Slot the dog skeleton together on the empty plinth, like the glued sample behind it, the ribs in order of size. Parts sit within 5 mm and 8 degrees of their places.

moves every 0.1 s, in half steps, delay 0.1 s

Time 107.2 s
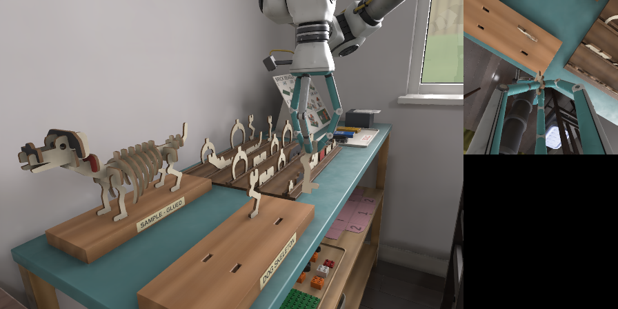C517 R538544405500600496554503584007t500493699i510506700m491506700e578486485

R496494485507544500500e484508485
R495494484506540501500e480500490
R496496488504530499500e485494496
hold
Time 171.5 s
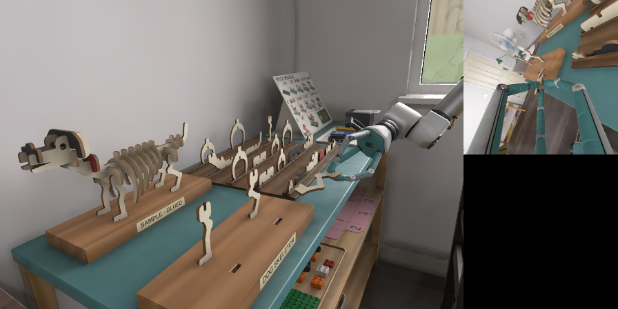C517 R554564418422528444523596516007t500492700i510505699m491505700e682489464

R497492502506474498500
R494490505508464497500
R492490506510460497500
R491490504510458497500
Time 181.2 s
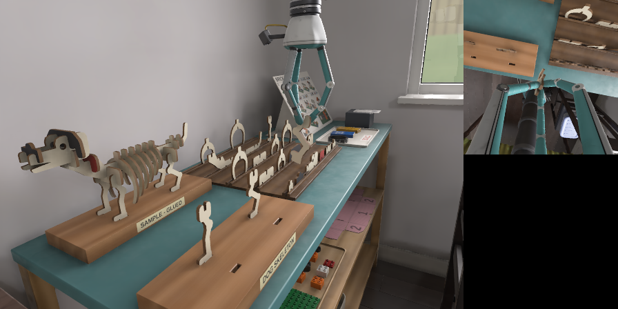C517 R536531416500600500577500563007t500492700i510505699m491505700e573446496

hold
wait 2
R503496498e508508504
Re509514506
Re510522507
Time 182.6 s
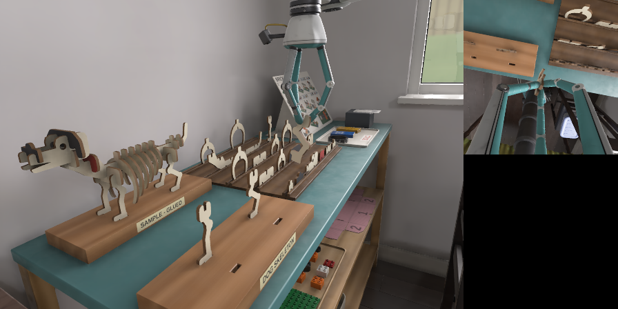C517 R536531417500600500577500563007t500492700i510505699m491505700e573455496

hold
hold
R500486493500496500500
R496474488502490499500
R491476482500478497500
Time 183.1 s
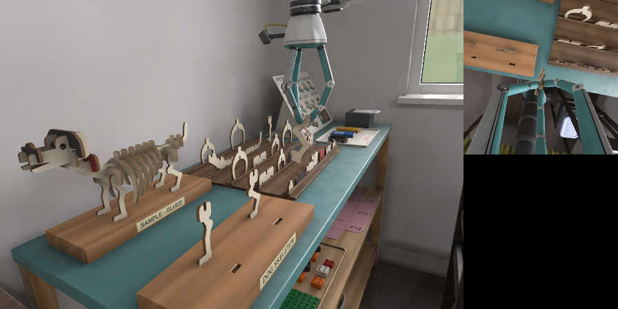C517 R536531416500600500577500564007t500492700i510505699m491505700e573455496

R488488477500466497500
R485502474501456494500
R484508472501450494500
R484512472501450494500
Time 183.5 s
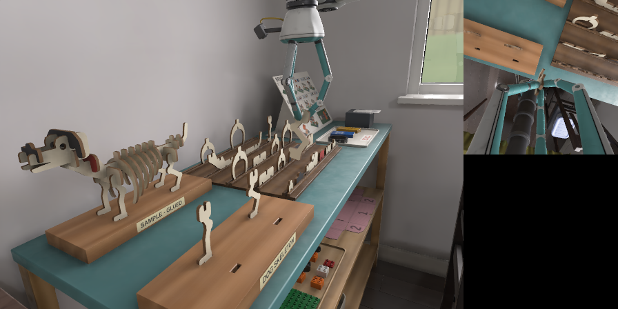C517 R534529414502600500567499575007t500492700i510505699m491505700e569455494

R485514471500450497500
R485514471500450497500
R485514471500450497500
R485516471500450497500
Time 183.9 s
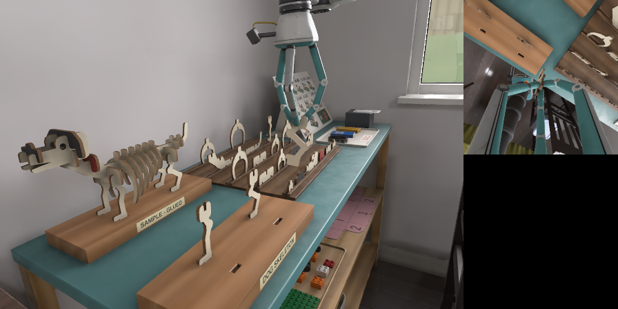C517 R532531410504600501543497590007t500492700i510505699m491505700e563456490

R485516471499450496500e469504473
R485516471501450494500
R484516472501450494500
R484518472500450497500
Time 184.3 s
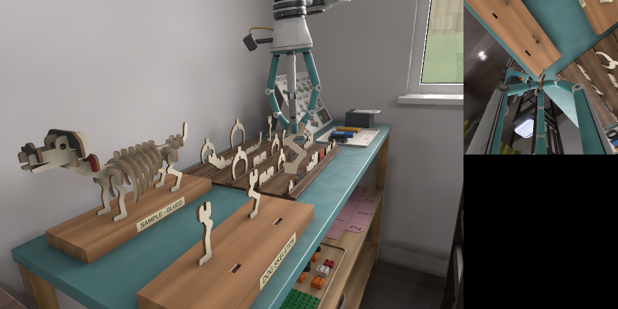C517 R529534405506600503517496598007t500492700i510505699m491505700e557457485

R484518472500450497500
R485516471500448497500
R485516471502448496500
R485518471501450494500
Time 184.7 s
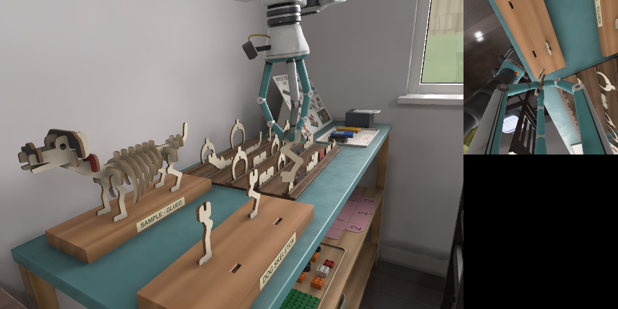C517 R526537401507600505489496599007t500492700i510505699m491505700e551458480

R485518471501450494500
R485518471499450496500
R485518471500450497500
R485518471500450497500
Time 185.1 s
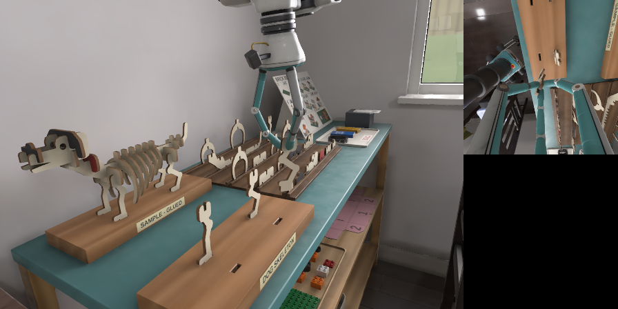C517 R524540397509599508462496592007t500492700i510505699m491505700e546460475

R485520471500450497500
R485520471502450496500e473502468
R485522471501450494500
R485522471501450494500
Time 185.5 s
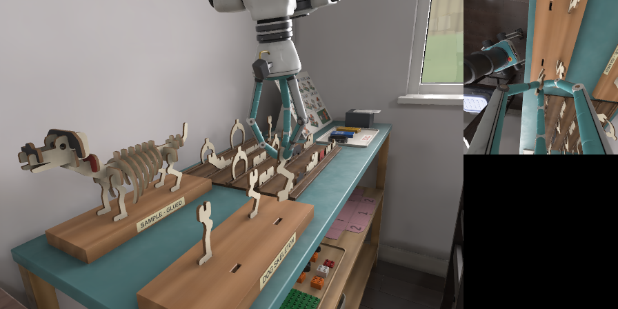C517 R521543393508599510438497578007t500492700i510505699m491505700e542461469

R485524471499452496500
R488530474500462497500
R489534478500474500500
R494526485500486500500
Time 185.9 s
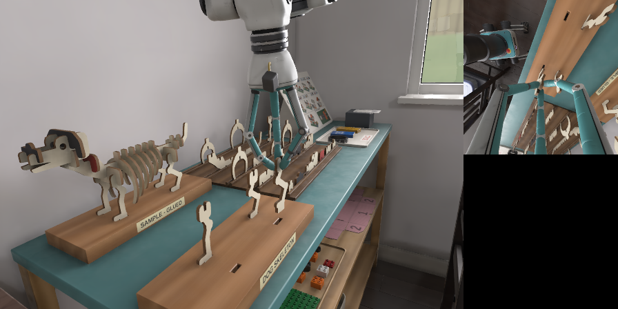C517 R519547389508599513420499560007t500492700i510505699m491505700e538462464

hold
hold
R502500496500498500500
hold
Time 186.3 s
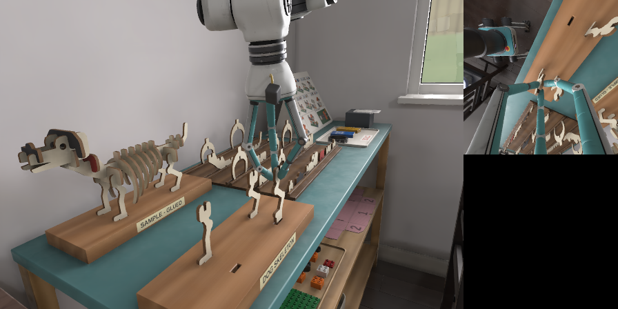C517 R518551387507599513416499555007t500492700i510505699m491505700e537464462

hold
R501500502
R502500506502500499500
hold
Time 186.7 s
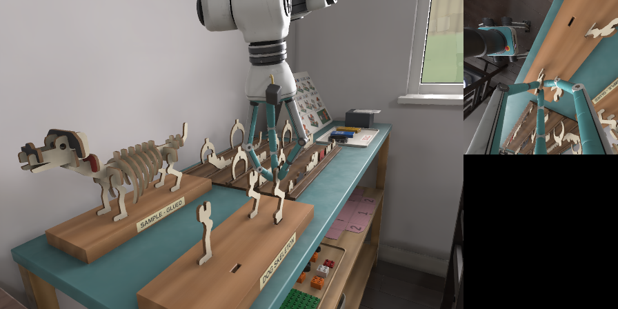C517 R518551387507599513416499554007t500492700i510505699m491505700e537464461

hold
R503500500
R502502499
R502506499
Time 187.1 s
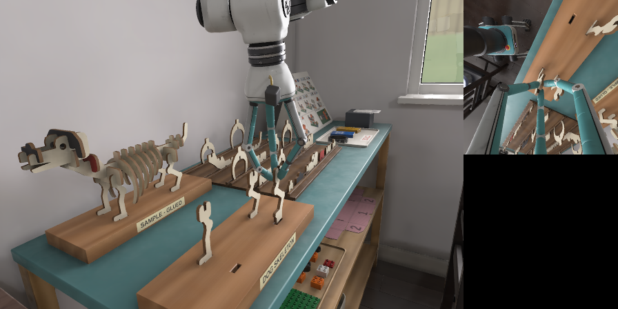C517 R518551388508599514416499554007t500492700i510505699m491505700e537464462

R502508499
R503510498
R503510498
hold
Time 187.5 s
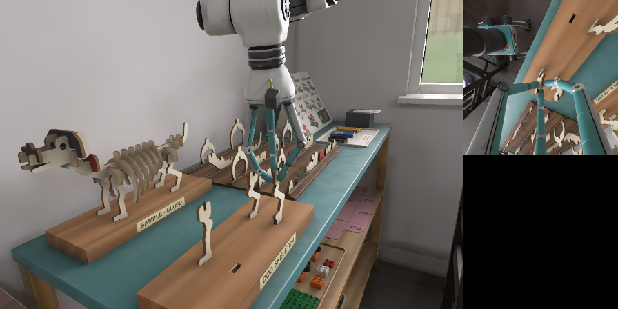C517 R518553389508599514416499554007t500492700i510505699m491505700e537465462

hold
hold
hold
R500504497
R500508497
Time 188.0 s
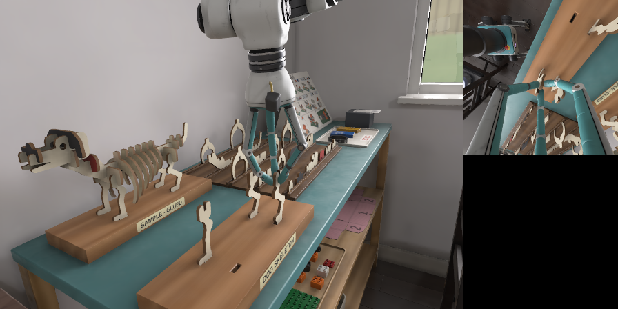C517 R518554388508599514416499554007t500492700i510505699m491505700e537465462

R500512497
R502514499
hold
hold
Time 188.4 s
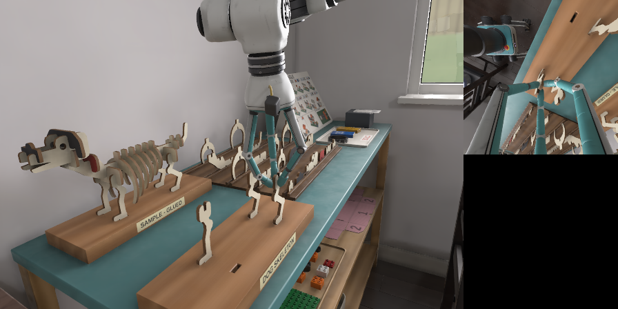C517 R518555388508599514416499554007t500492700i510505699m491505700e537466461

hold
R502502499
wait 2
Rt500502499i500501500m500501500
Rt500501500i499500500m500500501
R500500500t500499500i501500500m499500500
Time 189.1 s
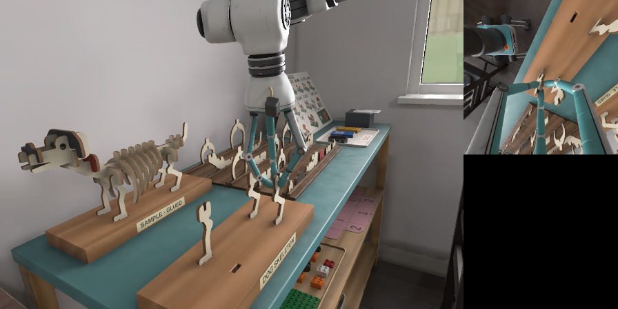C517 R518555388508599514416499554008t500491700i510506699m491506700e537466461

R500496500t500499500i502499500m498499500
R500476500t500498500i503500500m497500500
R501454504t500498500i503501500m497501500
R504434525501506502500t500492499i506503500m494503499
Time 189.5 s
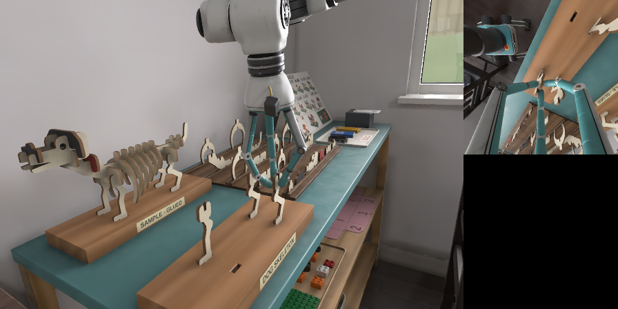C517 R517554389508599514416499554013t500488700i512506699m488507700e537466462

R507426550501514502500t500494499i504503500m496502499
R510440570501528502500i502502500m498501500
R512460582501538502500i499500500
R512482589502546503500t500501500
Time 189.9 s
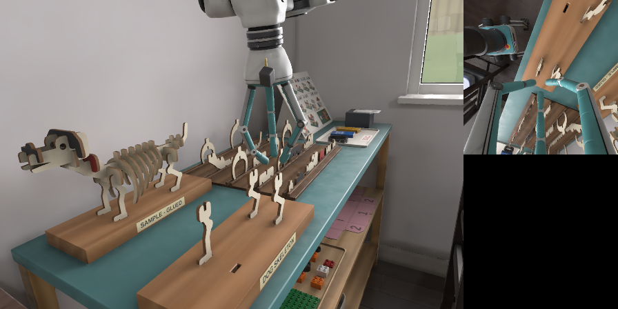C517 R518544396508599513421498561024t500482699i516509699m484509699e541461468

R510492590502550503500
R512498592502552503500e568492567
R513500590502550503500
R513500590502550503500
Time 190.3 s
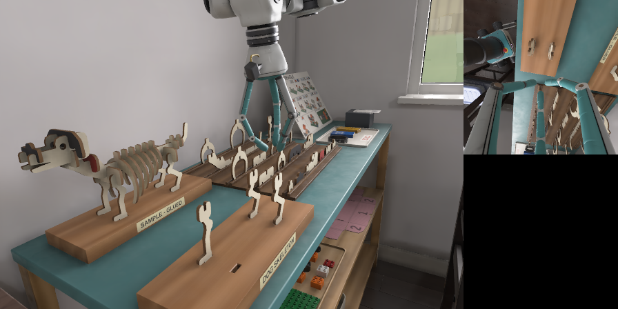C517 R519543411510599512440497580022t500483699i515508699m485509700e551460479

R513500590502550503500
R513500590502552503500
R512498589502550503500
R512498589504550505500
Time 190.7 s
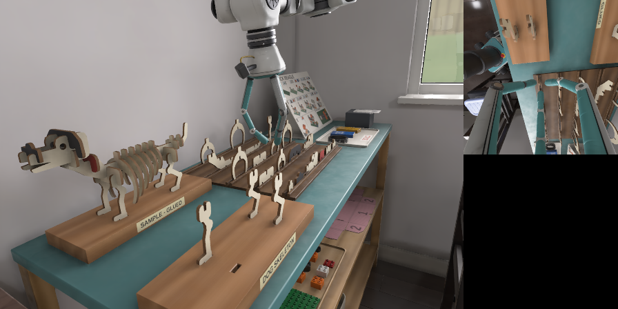C517 R521544426511599510465495594022t500483699i515508699m485509700e562459489

R512498589504550505500
R512500592504552502500
R512500592504552502500
R513500590502550503500
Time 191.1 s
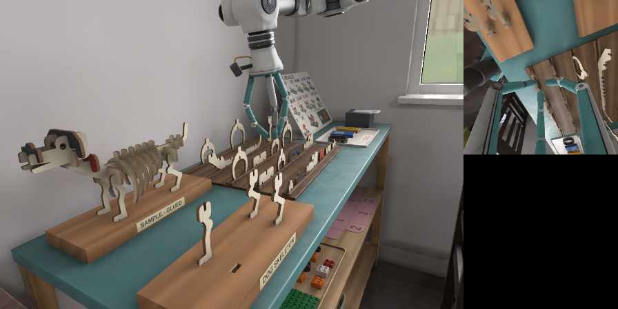C517 R522544440512599508492493599022t500483699i515508699m485509700e574458497

R513500590502550503500
R513498590504550505500
R513498590504550505500
R513498590502550503500
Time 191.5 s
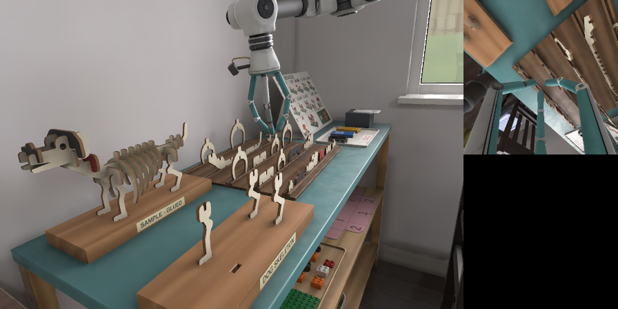C517 R524544455512599506520492598022t500483699i515508699m485509700e585458502

R513500590502550503500
R513500590502550503500
R513500590502550503500
R513498590504550505500
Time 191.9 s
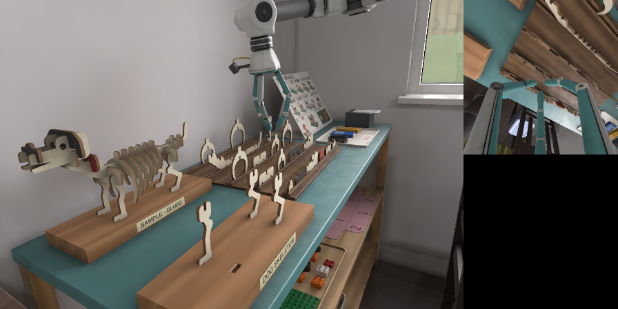C517 R525544469511599503546492588022t500483699i515508699m485509700e595457505

R513498590504550505500
R513498590504552505500
R513498590502552503500
R513498590502550503500
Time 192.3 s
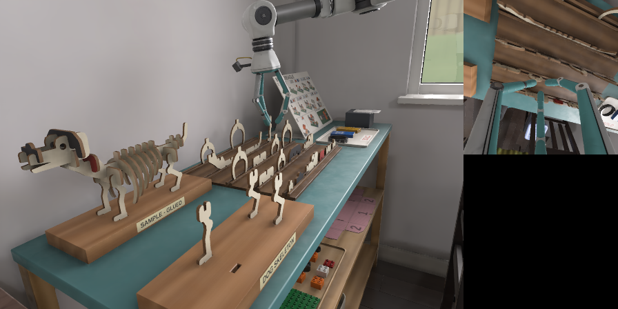C517 R526545484510600502569492572022t500483699i515508699m485509700e603456506

R513498590502550503500
R513498590502550503500
R513500590504550505500
R513500590504550505500
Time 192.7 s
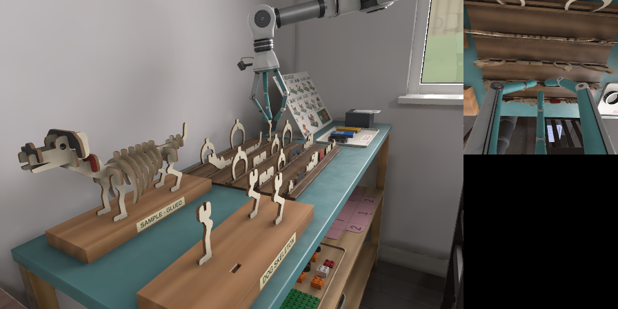C517 R528545499509600500586493550022t500483699i515508699m485509700e609455507

R513498590504550505500
R513498590502550503500
R515498589502550503500
R515500589502552503500
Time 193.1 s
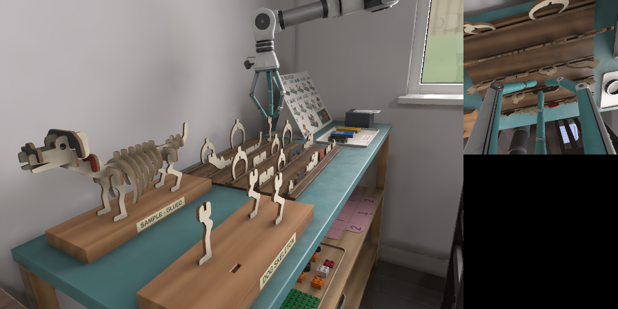C517 R529545513506600499597494525022t500483699i515508699m485509700e612455508

R515498589504552505500
R514498588504550505500
R512498589504550505500
R512498589504550502500
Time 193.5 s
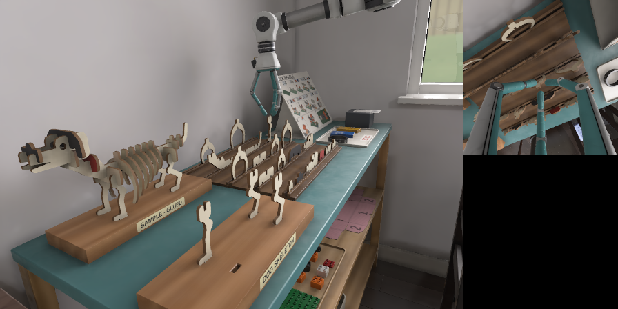C517 R531546528504600498600496497022t500483699i515508699m485509700e614455508

R513498590502550503500
R515498589502550503500
R515498589504550505500
R515502589504546505500
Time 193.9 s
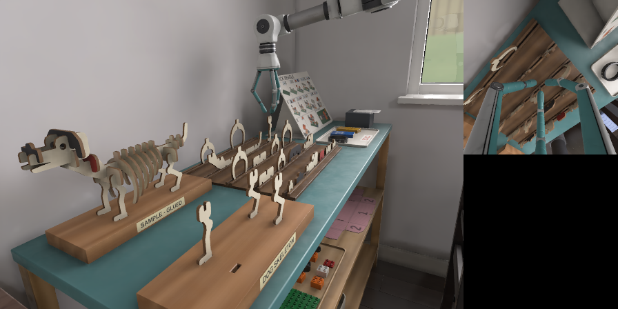C517 R532546543502600498595497469022t500483699i515508699m485509700e612455508

R514506588504542502500
R511516574503528500500
R509522556503516500500e455514497
R506518531e466508495
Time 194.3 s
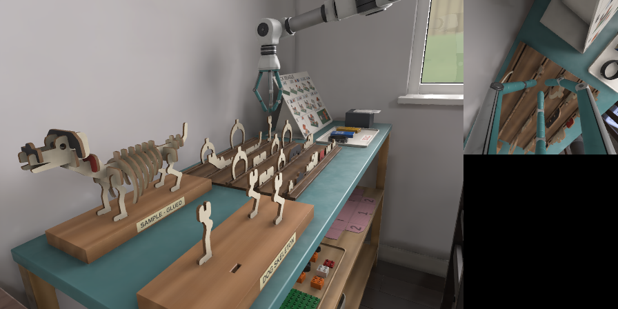C517 R533548557501600499587499450022t500483699i515508699m485509700e607457507

hold
hold
hold
hold
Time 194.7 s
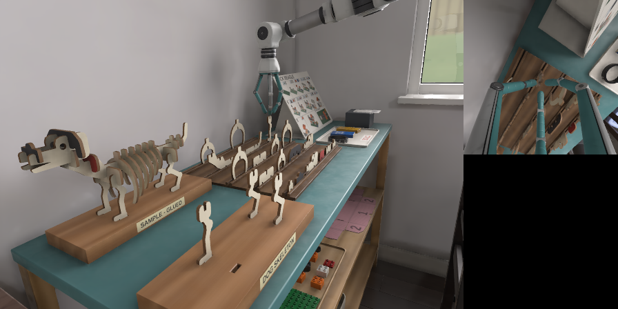C517 R534550560500600500586500449022t500483699i515508699m485509700e605457507

hold
hold
hold
R504496495
R504494495
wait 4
R504508495
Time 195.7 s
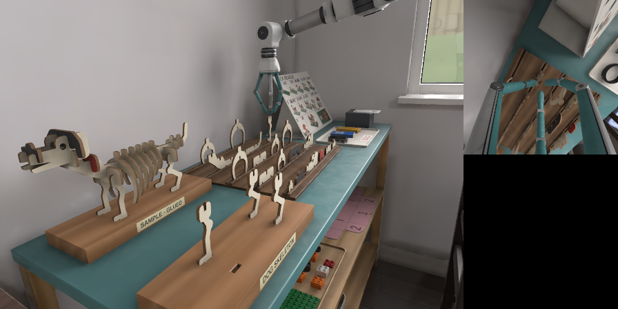C517 R534550560500600500586500449022t500483699i515508699m485509700e605457507

R505518494
R506532495
R505540496
R503536498
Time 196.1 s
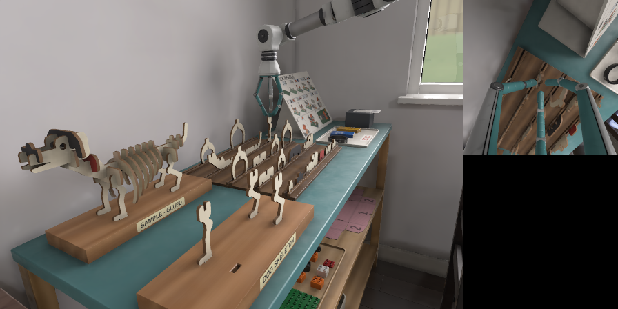C517 R534553560500600500586500449022t500483699i515508699m485509700e605458507

R500528497
hold
hold
R502500496
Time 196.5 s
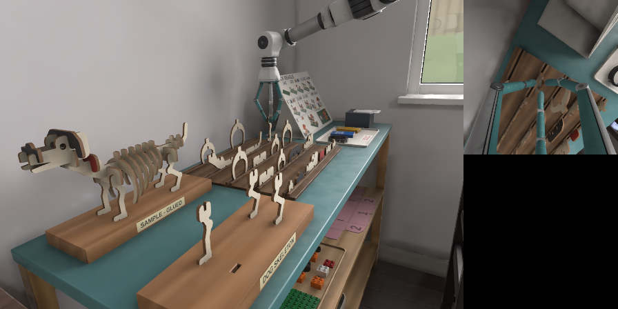C517 R534558560500600500586500449022t500483699i515508699m485509700e603459506

hold
hold
hold
Rt500513499i492496500m508496500
hold
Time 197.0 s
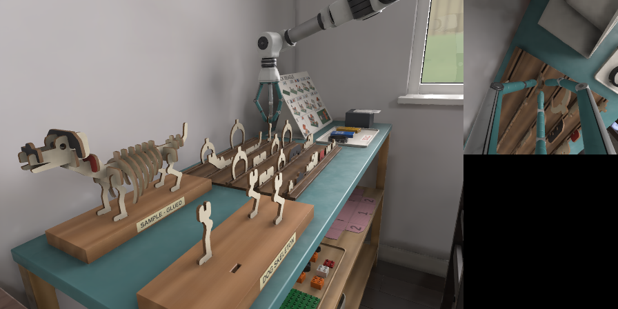C517 R534558560500600500586500449022t500483699i515508699m485509700e603459506

hold
Rt500509498i496496500m505496499
Rt500513497i495493499m506493498
Rt500516496i494491499m507490498
Rt500518494i493488497m507487496
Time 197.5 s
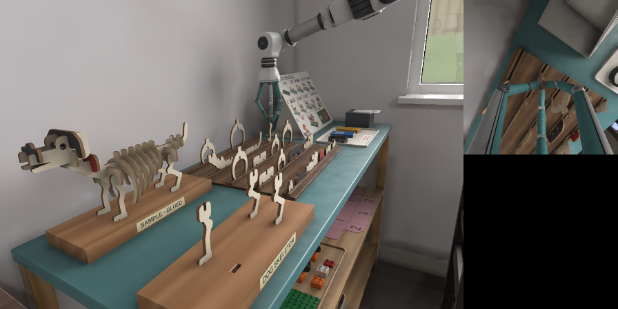C517 R534558560500600500586500449007t500493700i509507701m492508700e603459506

Rt500520492i492486496m508485495
Rt500522490i492483493m508483493
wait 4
R504474495
R502452489
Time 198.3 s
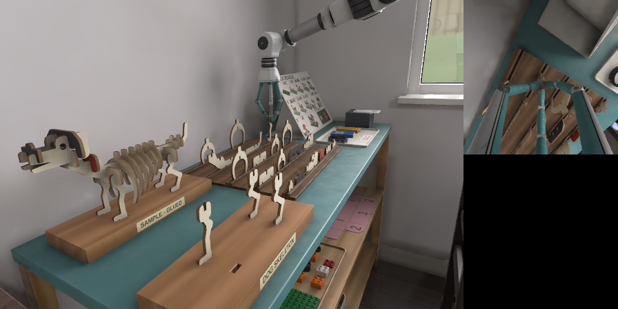C517 R534558560500600500586500449005t500494700i508506700m492507700e603459506

R495430464
R491420432498500501500
R485426401
R481440379
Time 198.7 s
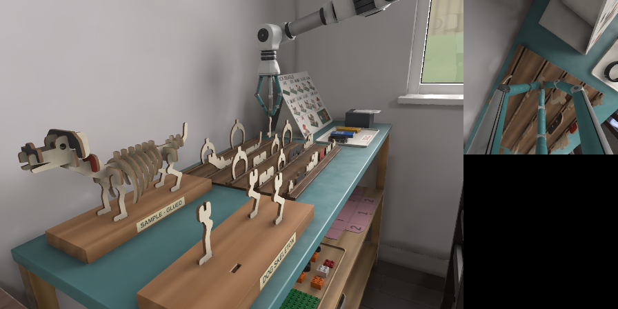C517 R533550556500600500586500449005t500494700i508506700m492507700e607457507

R477456364
R474468357
R475472354
R475476354
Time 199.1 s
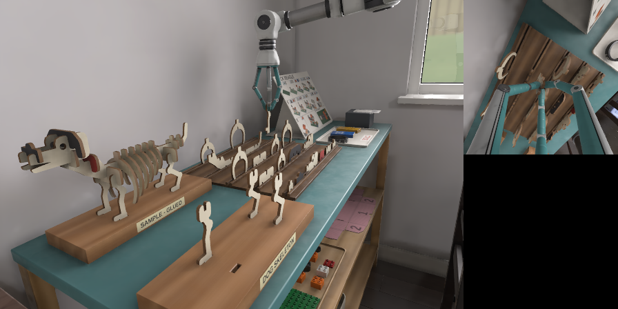C517 R529542536500600500586500449005t500494700i508506700m492507700e614454508

R476476352
R476478352
R475478354
R475478354
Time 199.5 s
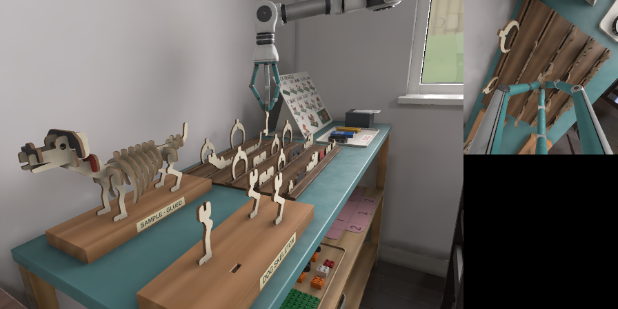C517 R525539513500600500586500449005t500494700i508506700m492507700e615454508

R475478354
R475478354
R476478352e444500495
R475478354e435498494
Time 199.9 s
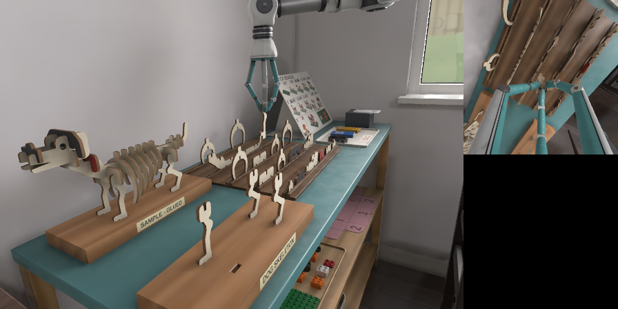C517 R521536490500600500586500449005t500493700i508506700m492507700e609455507

R475478354e427496490
R476478355
R476478355
R476478355
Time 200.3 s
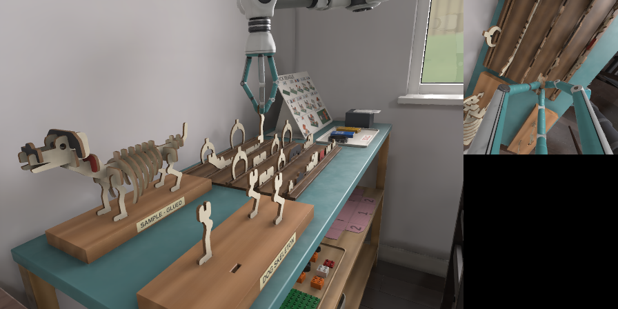C517 R517533467500600500586500449005t500493700i508506700m492507700e597454505

R475478354
R475478354499500498500
R476478352
R476480352e393494448
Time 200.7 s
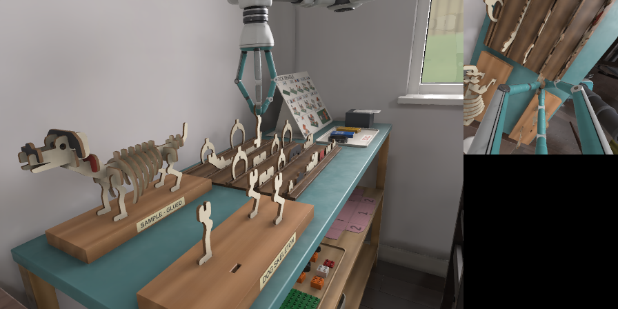C517 R513530445500600500586500449005t500493700i508506700m492507700e582454501

R475480354e393488441
R476478355
R476478355
R476478355
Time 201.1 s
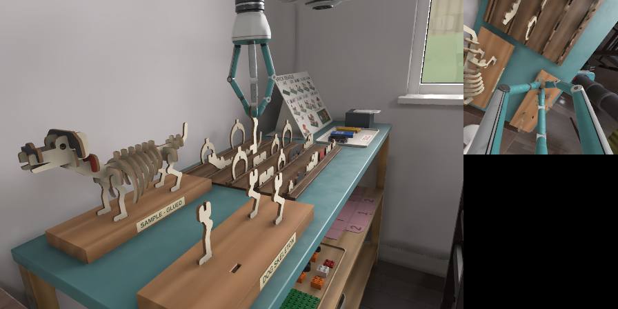C517 R509527422501600500586499449005t500493700i508506700m492507700e564453491

R475478354
R475478354
R475478354
R477480354
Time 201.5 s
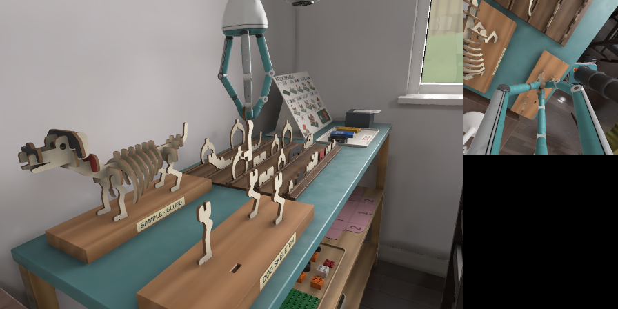C517 R505524399501600500586499449005t500493700i508506700m492507700e547452476

R477482354
R477490354
R477510360e438502384
R478538368
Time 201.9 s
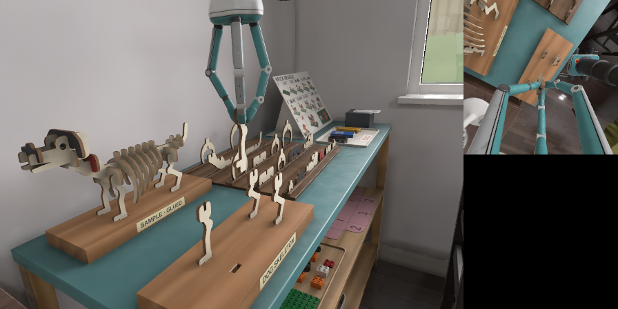C517 R501521376501600500586499449005t500493700i508506700m492507700e534451458

R482574390
R487602417
R492618446
R497618467
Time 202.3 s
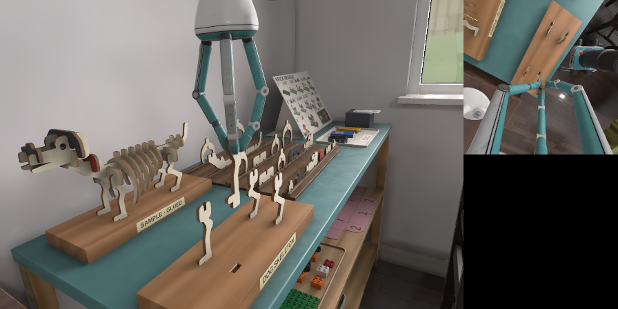C517 R498531357501600500586499449005t500493700i508506700m492507700e527455441

R501604484
R502582493
R502550496
hold
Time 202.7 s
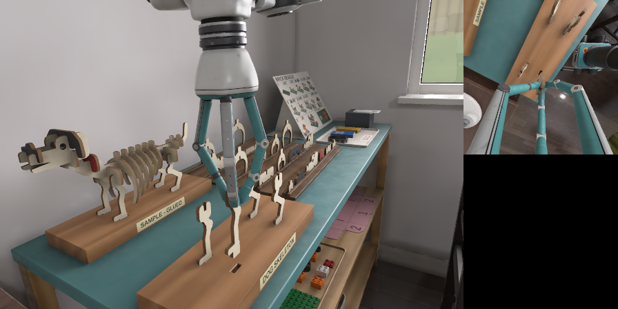C517 R498548354501600500586499449005t500493700i508506700m492507700e526464437

hold
hold
hold
hold
hold
